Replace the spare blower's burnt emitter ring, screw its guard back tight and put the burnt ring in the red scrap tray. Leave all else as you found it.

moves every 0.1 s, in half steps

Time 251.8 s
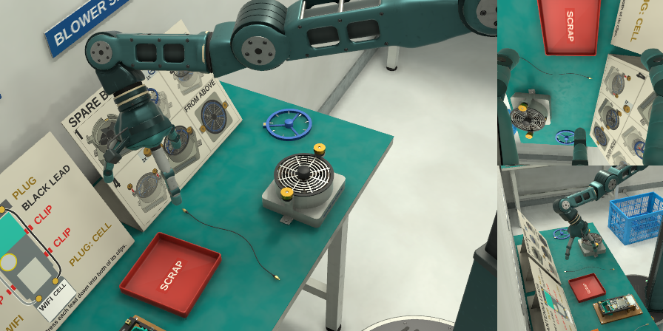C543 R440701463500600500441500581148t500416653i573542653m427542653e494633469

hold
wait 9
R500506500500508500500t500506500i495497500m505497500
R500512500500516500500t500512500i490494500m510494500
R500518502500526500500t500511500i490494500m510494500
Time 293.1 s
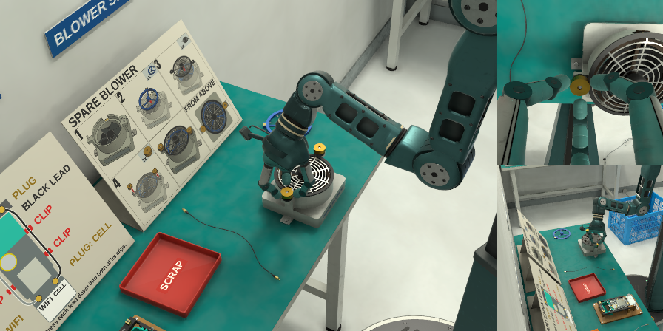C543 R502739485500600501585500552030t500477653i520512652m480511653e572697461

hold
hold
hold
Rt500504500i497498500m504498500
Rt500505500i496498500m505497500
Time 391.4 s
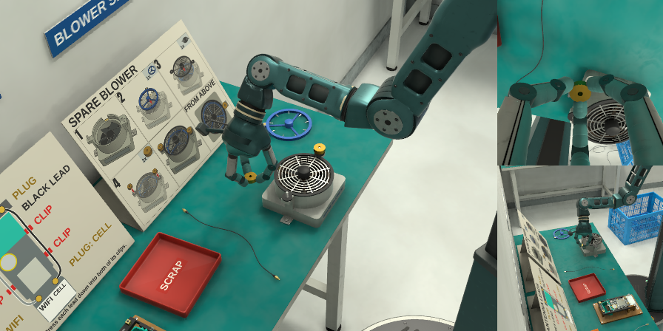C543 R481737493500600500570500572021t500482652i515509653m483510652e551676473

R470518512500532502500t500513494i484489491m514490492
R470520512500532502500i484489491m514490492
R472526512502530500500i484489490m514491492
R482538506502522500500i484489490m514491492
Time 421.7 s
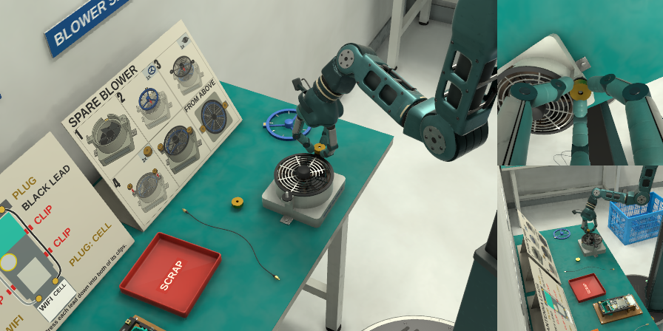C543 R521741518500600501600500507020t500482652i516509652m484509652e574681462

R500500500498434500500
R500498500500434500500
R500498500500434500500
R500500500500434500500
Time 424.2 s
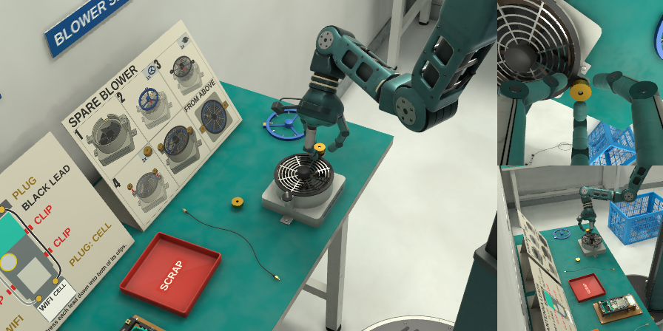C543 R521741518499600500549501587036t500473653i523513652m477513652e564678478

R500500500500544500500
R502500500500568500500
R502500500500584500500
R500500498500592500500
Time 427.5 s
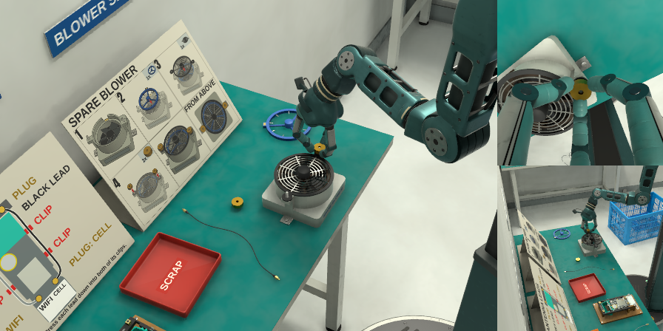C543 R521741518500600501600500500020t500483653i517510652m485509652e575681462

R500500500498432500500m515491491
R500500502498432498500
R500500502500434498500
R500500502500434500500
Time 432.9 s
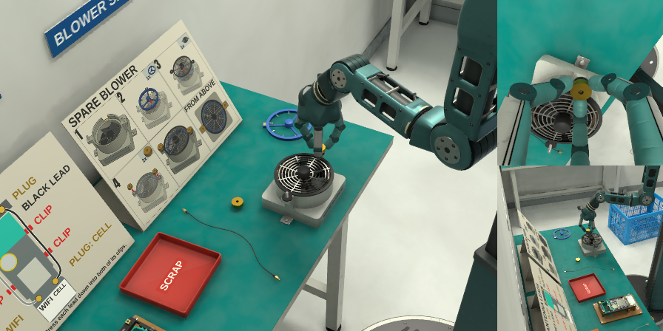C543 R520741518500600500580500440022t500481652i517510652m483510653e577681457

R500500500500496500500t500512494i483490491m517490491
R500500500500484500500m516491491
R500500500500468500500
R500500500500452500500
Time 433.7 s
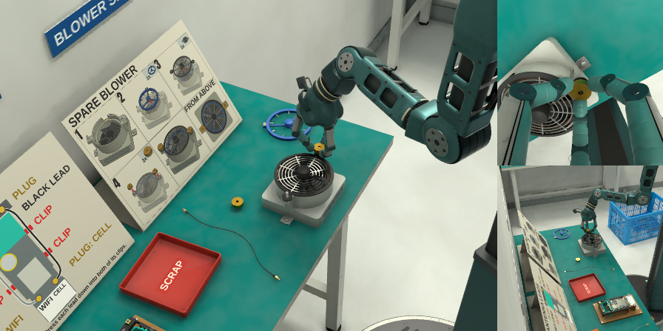C543 R521741518500600501600500494020t500482652i516509652m484509652e574681462

R500500500500434500500
R500500500498434500500
R500500500498434500500
R502500502500434500500
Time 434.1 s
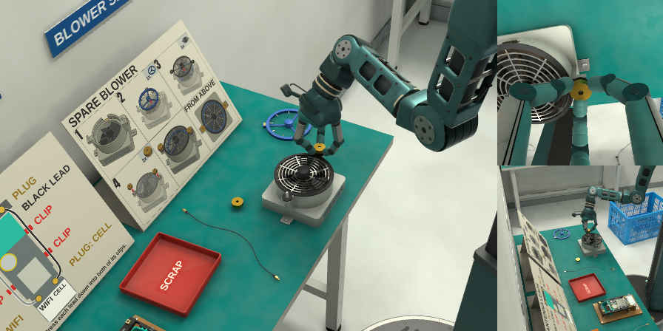C543 R521741518499600500591500542020t500482652i516509652m484509652e570681469

R500500502500434500500
R500500500500434498500
R500500500500438498500
R500500500500450500500
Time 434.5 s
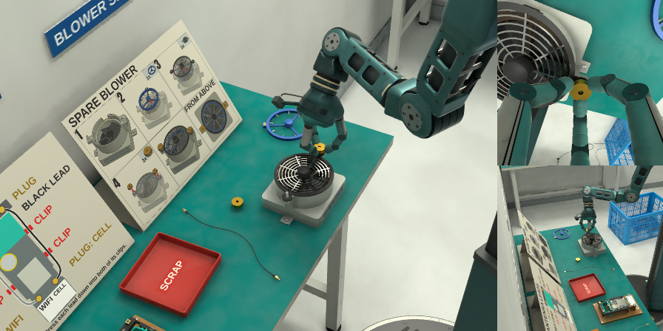C543 R521741518500600500561500579020t500482652i516509652m484509652e566679476

R500498500500466500500
R500498500500484500500
hold
hold
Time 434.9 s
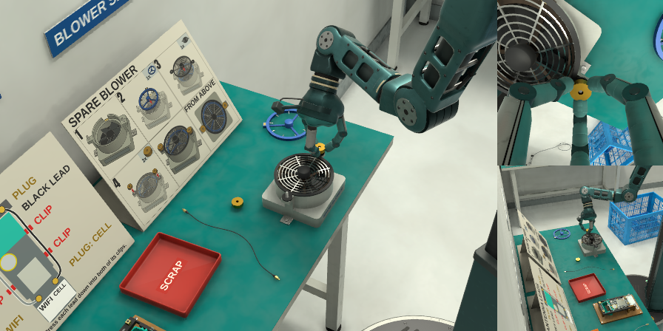C543 R521741518499600500548500588020t500482652i516509652m484509652e564678478

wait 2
Rt500507497i490494495m510494495
Rt500502499i497499499m503499499
Rt500499500i501500500m499500500
Rt500499500i501501500m499501500
Rt500498500i501501500m499501500
Rt500498500i502501500m498501500
Rt500495500i504502500m495503500
Rt500495500i504502500
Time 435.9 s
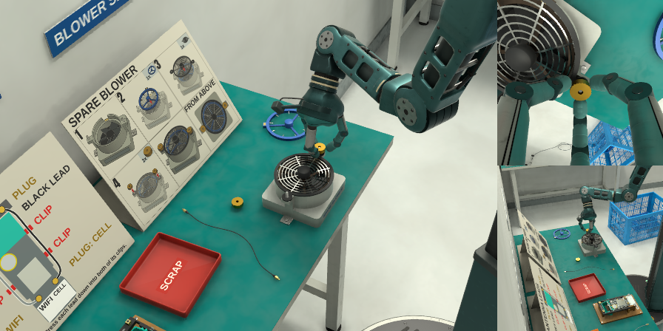C543 R521741518499600500548500588027t500479652i519511652m481511652e564678478

Rt500496500
hold
R500500500500504500500
R500500500500522500500
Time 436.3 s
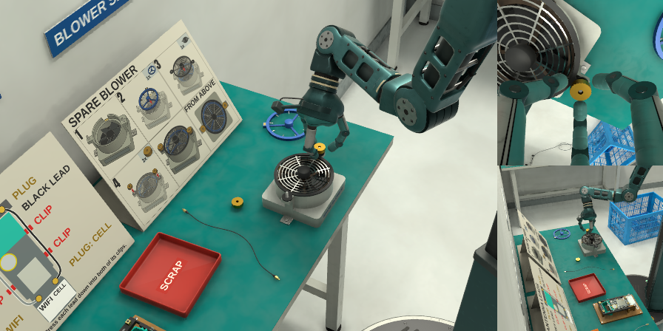C543 R521741518499600500549500587036t500474652i522513652m477513652e565678478

R500500500500544500500
R500500500500568500500
R500500500500586500500
R500500498500592500500
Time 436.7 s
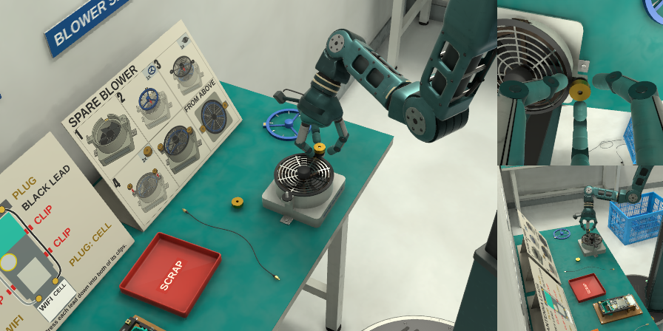C543 R521741518500600500583500556036t500474652i523513653m477513652e569680472

R500502498500592500500
R500502498500592500500
R500500500502592500500
R500500500502594500500
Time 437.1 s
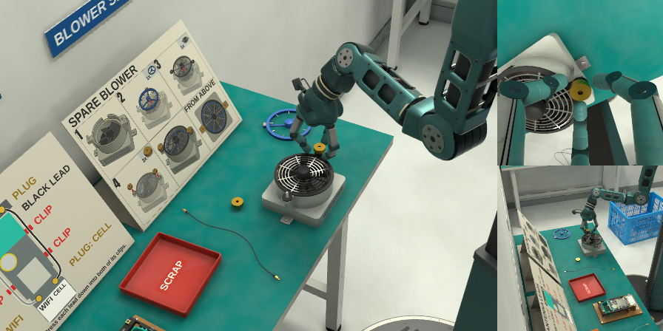C543 R521741518501600500600499491036t500474652i523513653m477513652e574681462

R500500500502588502500
R498500498502570502500
R498500498500548502500
R500500500500524500500
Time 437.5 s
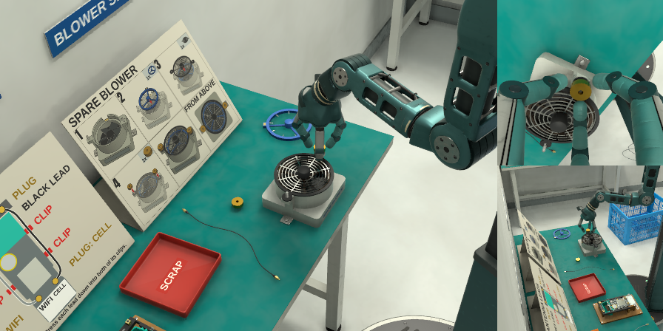C543 R520741518500600500582500443036t500474652i523513653m477513652e577681458

hold
R500500500
hold
Rt500503500i497498500m503498500
Rt500504500i496497500m504497500
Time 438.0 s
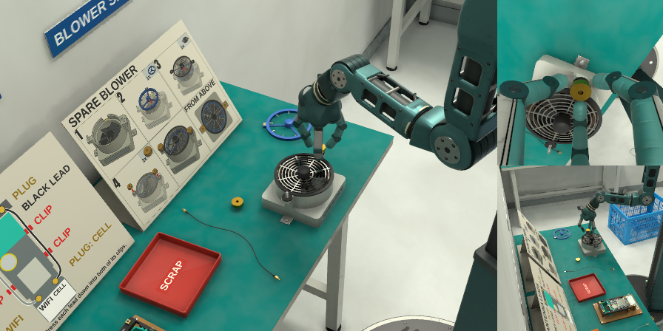C543 R520741518500600500580500440035t500475652i522513653m478513652e577681457

Rt500504500
Rt500504500i495497500m504497500
Rt500504500i496497500m504497500
Rt500504500i499500500m504497500
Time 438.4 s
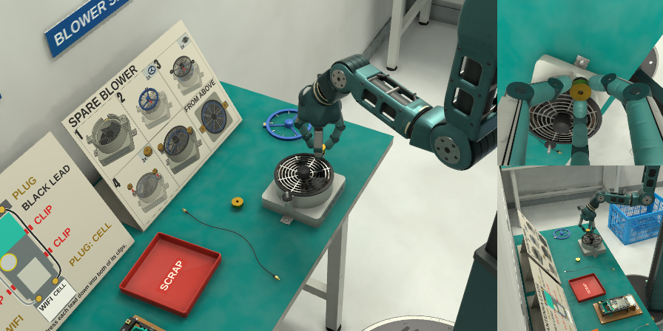C543 R521741518500600500580500440024t500480652i518510653m482510653e577681457

Rt500501500i498499499m502499499
Rt500505498i491495496m508496496
Rt500508496i486492493m512493493
Rt500508496
R500500500500496500500
R500498500500484500500
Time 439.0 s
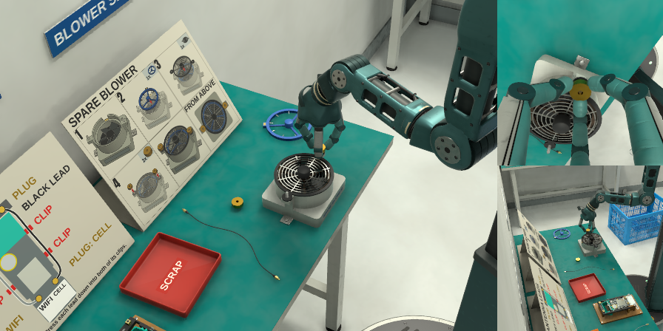C543 R521741518500600500581500441021t500481652i517510653m484509652e577681457

R500498500500468500500m511494495
R500500500500452500500
R500500500500440500500
R500498500500434500500
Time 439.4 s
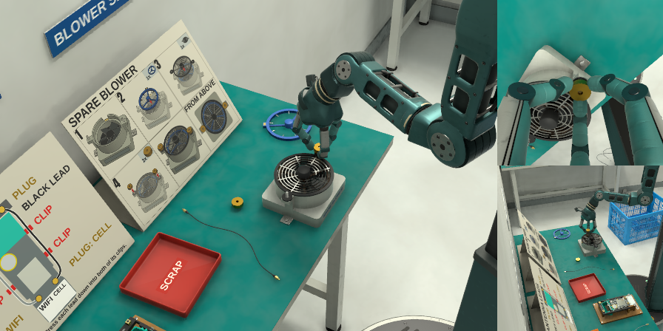C543 R521741518500600501595500470021t500481652i516509652m484509652e576681459

R500498500500434500500
R500498500498434500500
R500498500498434500500
R498498500500434500500
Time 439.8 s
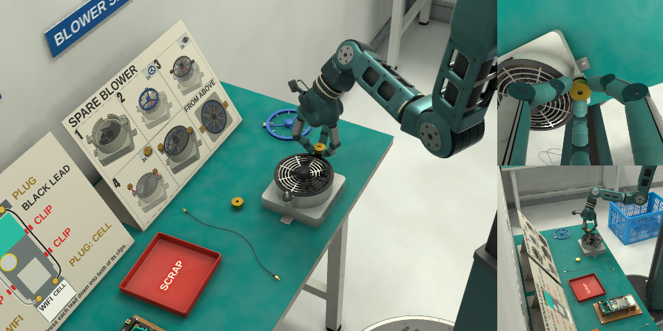C543 R521741518500600500598500519021t500481652i516509652m484509652e572681465

R498498500500432500500
R500498500500434500500t500508497m511494494
R500498500498434500500t500509496i486492493m513493493
R500498500498434500500t500508496i488493494m511494494
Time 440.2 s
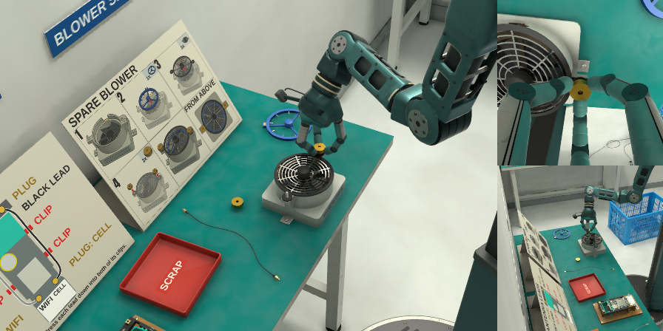C543 R521741518500600500578500563021t500481652i516509652m484509652e568680473

R500498500500438500500
R500498500500450500500m512493494
R500498500500466500500t500507497m511494495
R498498500500484500500
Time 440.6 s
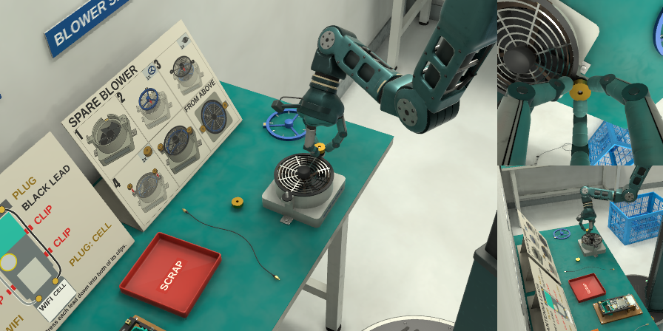C543 R521741518499600500549500587021t500481652i516509652m484509652e565678478

hold
Rt500508497m512493494
Ri488492494
Ri489493494m511494494
Ri489493494
Rt500509496i487492493m513493493
Rt500510495i486491492m514492492
Rt500507497i490494495m510494495
Rt500501499i498499499m502499499
Rt500499500i501500500m499500500
Rt500498500i501501500m499501500
Rt500498500i502501500m499501500
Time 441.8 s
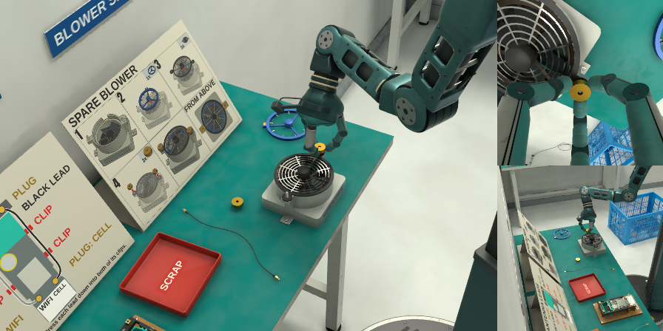C543 R520741518499600500548500588025t500479652i518510653m482511653e564678478

Rt500498500i502501500m498501500
Rt500495500i505503500m495503499
Rm496502500
hold
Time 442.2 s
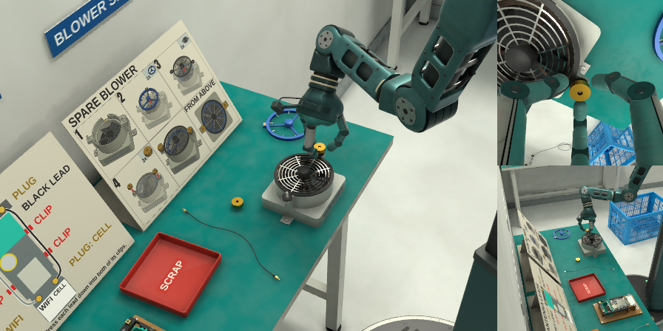C543 R520741518499600500548500588035t500475652i522513653m478513652e564678478

R502500498
R502500498500504498500
R500500500500522498500
R500502500500544500500t500499501
